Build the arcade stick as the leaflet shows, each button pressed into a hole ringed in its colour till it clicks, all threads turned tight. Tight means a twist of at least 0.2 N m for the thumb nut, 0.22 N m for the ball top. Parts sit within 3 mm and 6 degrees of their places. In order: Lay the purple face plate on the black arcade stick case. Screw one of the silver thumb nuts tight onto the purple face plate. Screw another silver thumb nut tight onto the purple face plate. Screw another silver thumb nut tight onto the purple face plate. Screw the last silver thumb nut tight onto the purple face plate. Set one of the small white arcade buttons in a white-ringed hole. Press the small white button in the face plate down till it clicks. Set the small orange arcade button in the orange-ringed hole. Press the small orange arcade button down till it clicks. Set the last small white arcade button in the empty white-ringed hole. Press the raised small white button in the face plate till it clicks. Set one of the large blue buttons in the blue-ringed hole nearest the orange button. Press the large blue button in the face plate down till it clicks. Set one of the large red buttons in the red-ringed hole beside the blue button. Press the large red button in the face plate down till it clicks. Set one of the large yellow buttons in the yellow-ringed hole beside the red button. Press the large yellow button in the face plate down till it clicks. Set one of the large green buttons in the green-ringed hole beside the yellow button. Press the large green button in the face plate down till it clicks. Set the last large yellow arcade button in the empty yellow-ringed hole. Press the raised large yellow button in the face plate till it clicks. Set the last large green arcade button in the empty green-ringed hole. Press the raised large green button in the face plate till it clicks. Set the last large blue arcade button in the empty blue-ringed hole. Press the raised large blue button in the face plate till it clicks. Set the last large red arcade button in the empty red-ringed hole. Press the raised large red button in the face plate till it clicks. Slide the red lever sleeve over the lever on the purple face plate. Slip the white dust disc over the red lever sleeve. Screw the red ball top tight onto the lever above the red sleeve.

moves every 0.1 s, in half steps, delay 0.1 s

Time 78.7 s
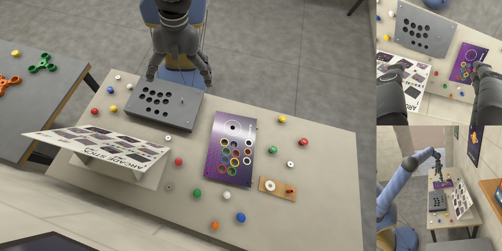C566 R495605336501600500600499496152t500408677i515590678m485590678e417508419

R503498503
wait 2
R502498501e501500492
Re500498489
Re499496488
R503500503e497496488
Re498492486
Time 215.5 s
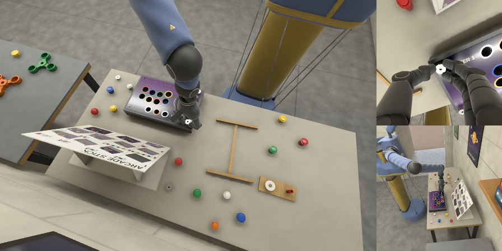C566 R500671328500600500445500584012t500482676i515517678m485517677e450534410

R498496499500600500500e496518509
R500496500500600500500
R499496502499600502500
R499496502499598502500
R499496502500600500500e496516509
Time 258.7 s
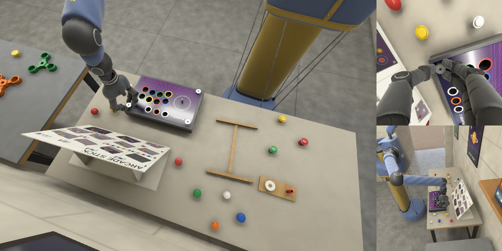C566 R430670350500600500577500564012t500482676i515516678m485517678e440543451

R501496503499602502500
R501496503500602500500e500514500
R503496503500602500500
R503496503502600501500
R503496503502600501500e502512501
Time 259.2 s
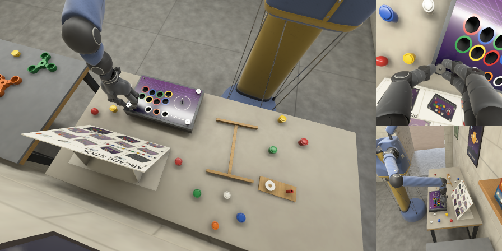C566 R430670351500600500597500477012t500481676i515516678m485517678e440547453

R504496502499600502500
R504496502499600502500
R504496502499598502500e501510498
R504496502500596500500
R504496502500596500500
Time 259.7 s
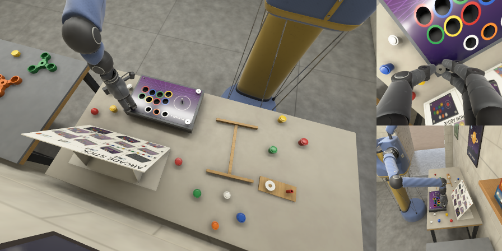C566 R430670351500600500543500410012t500481676i515516678m485517678e440549454

R504498502500598500500
R504496500499598502500e500510496
R506496501501596503500
R504496500501596503500
R504498500500598500500
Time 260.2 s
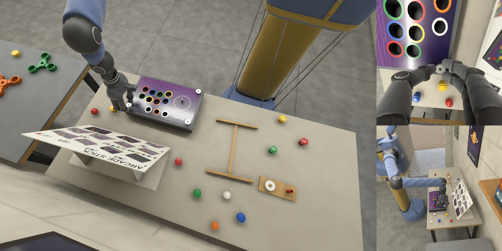C566 R431670351499600500457500410012t500481676i515515678m485517678e440552454

R504496500500598500500e502510501
R504496500500598500500
R504496500499586502500
R504496500499568502500
R504496500500544500500
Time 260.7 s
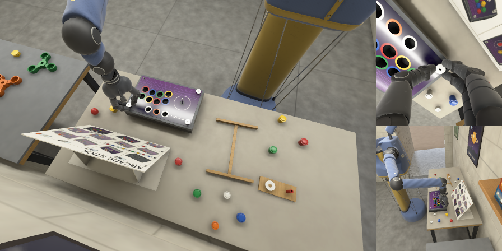C566 R431670351500600500405500467012t500481676i515515678m485517678e441554455

hold
R504496502500504500500
hold
Ri500494498
R504496502500496500500t500503499i500497499m500497499
R502494501500492500500t500499500i500501500m500501500e500492496
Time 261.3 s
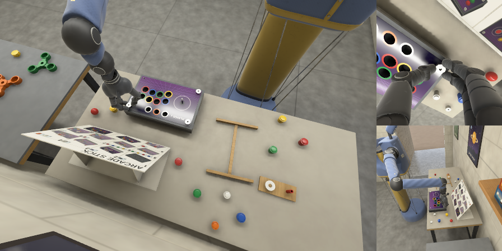C566 R431670351500600500403500475013t500481676i515516678m485517678e441555455

R502492501500476500500t500498500i500502500m500502500
R501490503500458500500t500497500i500503500m500503500
R503490503500434500500t500497500i500504500m500504500
R503494503500414500500t500495500i500507500m500506500
R501496503500404500500m500504500
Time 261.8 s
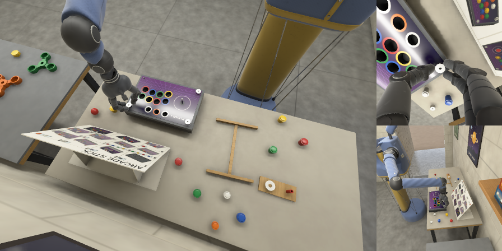C566 R431669351500600500419500441021t500477677i515520678m485521678e440553455

R499496502500400500500e500492491
R501496503500400500500
R502496501500400500500
R501496503500400500500e499492488
R500496500500400500500
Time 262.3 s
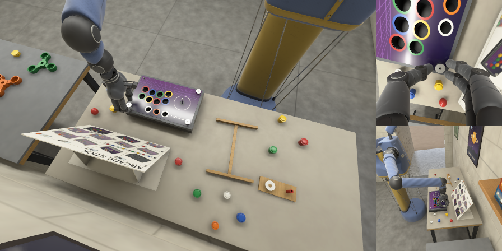C566 R431669351500600500506500400028t500474677i515525678m485524678e440550454

R500496500500400500500
R502496501501400498500
R501494498500400500500e500490489
R501496498500402500500
R503496499500402500500
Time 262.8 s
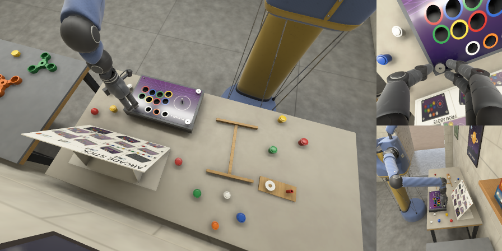C566 R430669351500600500582500443028t500474677i515525678m485524678e440547453

R502498501500400500500e499492487
R502496501500400500500
R503496499500400500500
R504498500500400500500
R503496499500402500500e500490489
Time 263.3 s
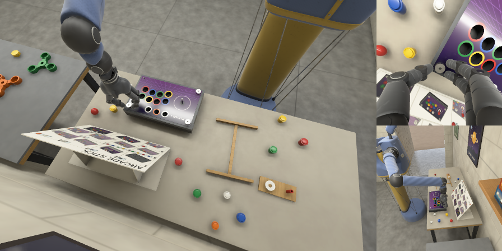C566 R430669351500600500598500522028t500474677i515525678m485524678e440545452

R503496499500402500500
R504494500500400500500
R504496500501400498500
R504496500501400498500
R504496500500400500500e500486489
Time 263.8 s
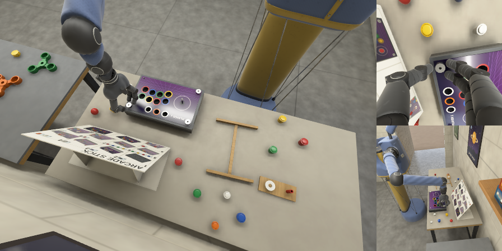C566 R430669350500600500535500594028t500474677i515525678m485524678e440542450

R505496502498400499500
R504494500498402499500
R505496502500400500500e500486491
R506498501500400500500
R504498502500402500500
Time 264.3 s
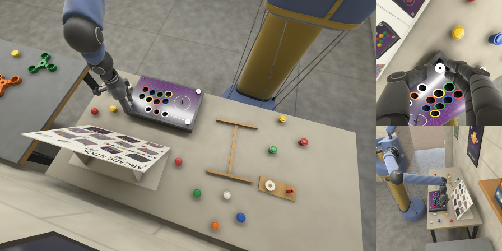C566 R431669350500600500447500585028t500474677i515525678m485524678e440538449

R505500504501402498500
R503498503501416498500e502490490
R504502502500434500500
R502500501500462500500
R502496501500486500500
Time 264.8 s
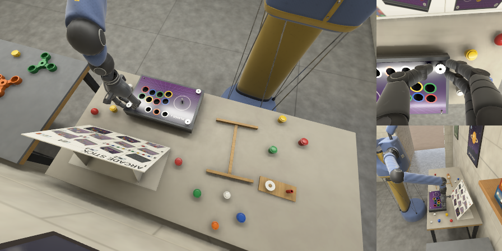C566 R431670350500600500406500534028t500474677i515525678m485524678e441536448

hold
hold
R504496502500502500500t500503500i500496500m500496500
R504496502500504500500t500510500i500494500m500494500
R504496502500506500500t500505500i500494500
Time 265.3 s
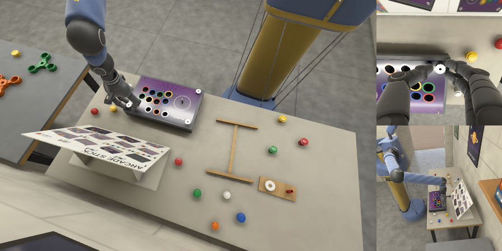C566 R431670351500600500406500534024t500476677i515523678m485522678e441536448

R504496502500512500500t500505500i500494500m500494500
R504498502499534502500t500501500i500499500m500499500
R502498501499558502500t500504499i500498499m500498499
R502498501500580500500t500507497i500496498m500496498e499510497
R500498500500594500500t500509496i500494497m500494497
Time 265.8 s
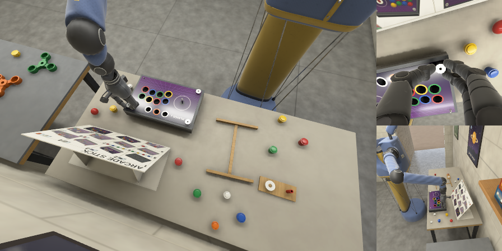C566 R431670350500600500426500568014t500481677i515518678m485517678e441538449

R501498498499602502500m500495498
R500496500499602502500t500509497i500494498
R499496502499602502500m500495499
R499496502502602501500e501514494
R499496502502604501500
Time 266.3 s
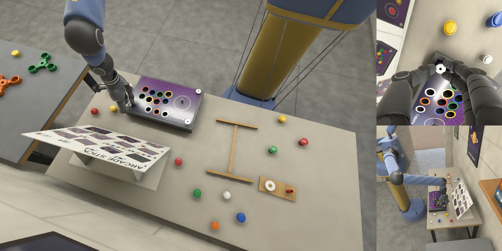C566 R430671350500600500510500600013t500482676i515517678m485516677e440541450

R499496502499602502500
R500496504499604502500
R500496504500602500500e499510497
R500496504500598500500
R500496504501598503500
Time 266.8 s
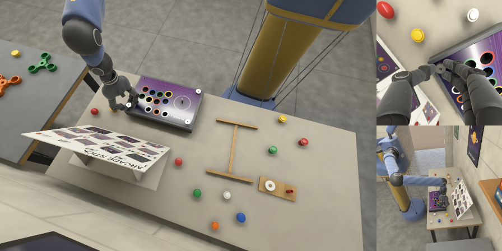C566 R430671350500600500585500552012t500482676i515517678m485516678e440544451

R502496505501600503500
R502496505500600500500
R502496505500598500500e501510503
R505498504500596500500
R505496504502586501500
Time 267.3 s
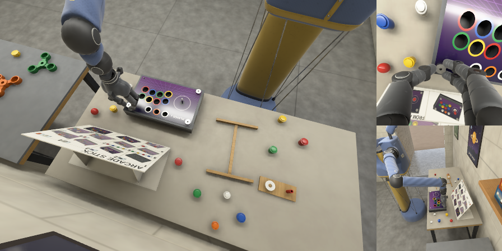C566 R430671351500600500594500466012t500482676i515517678m485517678e440547453

R505496504502572501500
R505498502500546500500
R505496502499520502500
hold
hold
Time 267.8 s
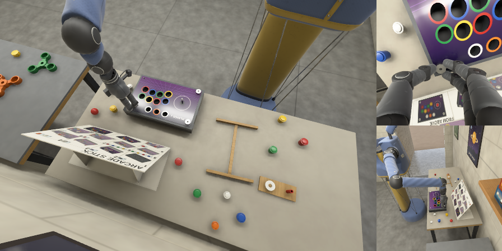C566 R430671351499600500575500434012t500482676i515518678m485517678e440549454

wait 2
R504498502500504500500t500511496i500492497m500492497
R505498502500512500500t500518492i500487495m500487495
R505498502500528500500t500522489i500483493m500483493
R505498502500540500500e500502491
R505498502500548500500t500522489m500483493
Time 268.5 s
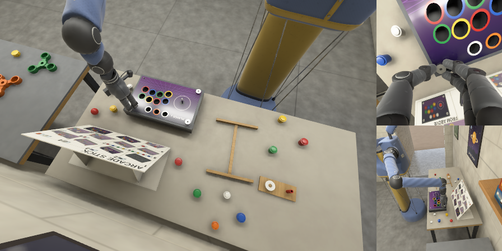C566 R430671351500600500565500424011t500483676i515517677m485517677e440549454

R506498501500548500500t500523489i500482493m500482493
R506498501500550500500m500481493
R506498501500550500500t500524488m500481492
R506498501500550500500
R506498501500546500500
